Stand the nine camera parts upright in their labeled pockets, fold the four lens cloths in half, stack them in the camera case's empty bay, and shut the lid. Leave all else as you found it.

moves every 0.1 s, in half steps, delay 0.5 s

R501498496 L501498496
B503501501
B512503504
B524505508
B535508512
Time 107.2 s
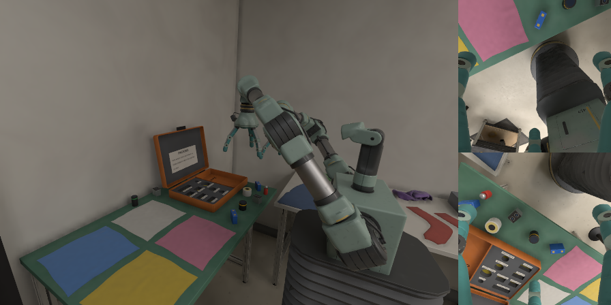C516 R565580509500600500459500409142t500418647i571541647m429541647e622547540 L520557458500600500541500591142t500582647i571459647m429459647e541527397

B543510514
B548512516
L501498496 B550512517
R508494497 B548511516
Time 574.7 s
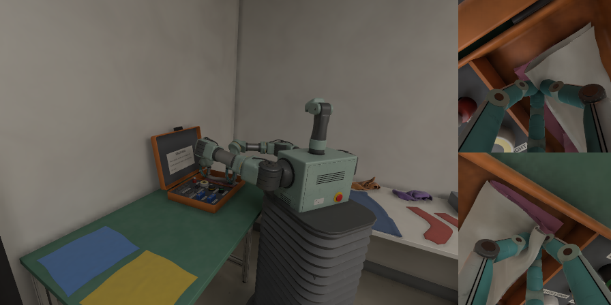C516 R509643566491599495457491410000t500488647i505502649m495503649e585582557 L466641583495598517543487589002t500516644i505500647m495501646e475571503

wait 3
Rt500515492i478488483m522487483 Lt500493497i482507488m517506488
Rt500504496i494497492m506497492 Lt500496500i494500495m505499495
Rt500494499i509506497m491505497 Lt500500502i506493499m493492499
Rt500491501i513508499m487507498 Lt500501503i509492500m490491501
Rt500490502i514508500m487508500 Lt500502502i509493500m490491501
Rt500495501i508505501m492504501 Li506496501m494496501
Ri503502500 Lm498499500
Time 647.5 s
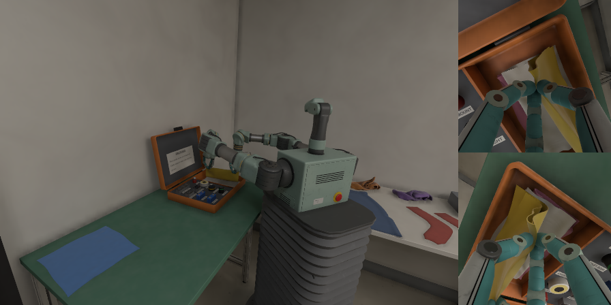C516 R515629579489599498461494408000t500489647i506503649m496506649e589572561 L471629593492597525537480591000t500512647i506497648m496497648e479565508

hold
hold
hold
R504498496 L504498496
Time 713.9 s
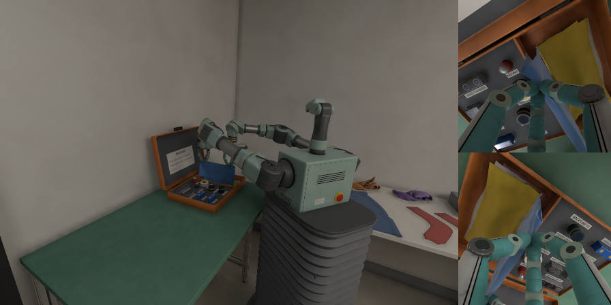C516 R506611560494600503461500408000t500486645i506501647m496501647e580558548 L464612577490599505539500592002t500516644i504501647m494501647e480552504

R509504503503500500500 L507502501
R507502501 L507502501
L506500500
R506498500
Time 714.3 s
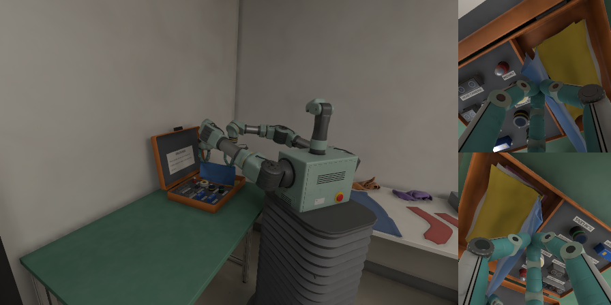C516 R507612561494600503461500408000t500486645i506501647m496501647e581559549 L465614579491599505539499592002t500516644i504501647m494501647e481553505

hold
L504498498
R504498498
hold
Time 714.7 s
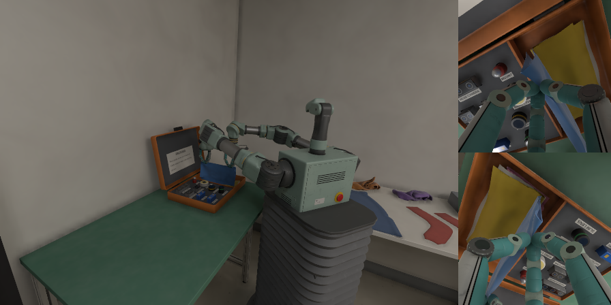C516 R507613562494600504461501408000t500486645i506501647m496501647e581559549 L466615579491599505539499592002t500516644i504501647m494501647e482554505

hold
L503496497
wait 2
R504500498 L504498498
R504502498 L506500500501502499500
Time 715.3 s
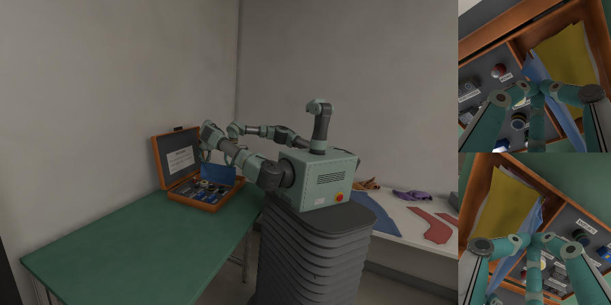C516 R508613562494600504461501408000t500486645i506501647m496501647e581559549 L466615580491599505539499592002t500516644i504501647m494501647e482554506

R506504497 L507502501
R506504497500502500500 L506504503
R504504496 L506504503501502501500
R503506497500504500500 L506504503501502501500
R504506496 L506504503503504500500
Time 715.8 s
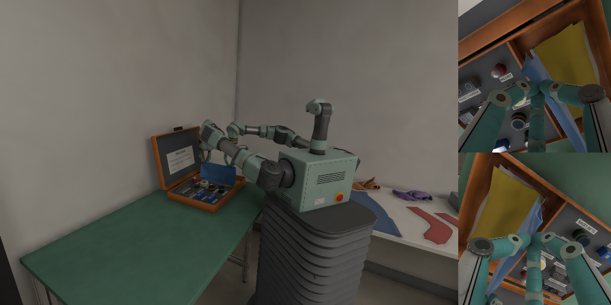C516 R507614562494600504461501408000t500486645i506501647m496501647e581559549 L466615580491599505539499592002t500516644i504501647m494501647e482554506

R506506497 L506506503
R506506497501502501500 L507506504
R506508500 L509506505501502499500
R506508503500502500500 L509504505
